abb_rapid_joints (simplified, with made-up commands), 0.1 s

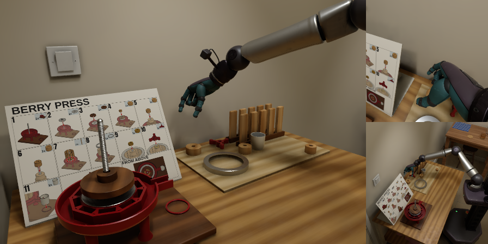R joints 48 67 56 66 -32 28 15, 748 -125 182, 12 48 -87, 97 -25 0, 50, tips 15 2 125, 15 91 125, 6 43 74, -10 40 66, -21 39 60. Torso joints 695. Base. Camera 187 526 402, 64 -71 -29, -75 -66 -3
MoveAbsJ [47.7,67.0,55.7,66.3,-32.2,27.8,15.4], v10, fine, tool0;
g_MoveTo 49.6;
Set_thumb [15.1,2.4,124.5];
Set_index [15.2,90.7,125.3];
Set_middle [6.0,43.2,74.1];
Set_ring [-9.8,40.1,65.9];
Set_little [-21.1,39.3,59.7];
Set_torso [695.2];
Set_base [0.0,0.0,0.0];

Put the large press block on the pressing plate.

MoveAbsJ [46.9,72.3,52.5,62.2,-32.9,24.4,14.8], v300, fine, tool0;
g_MoveTo 49.8;
Set_thumb [15.3,1.9,124.3];
Set_middle [5.7,43.5,73.7];
Set_ring [-9.9,40.0,65.2];
Set_little [-20.8,39.3,59.8];
Set_base [-0.1,-0.1,0.0];
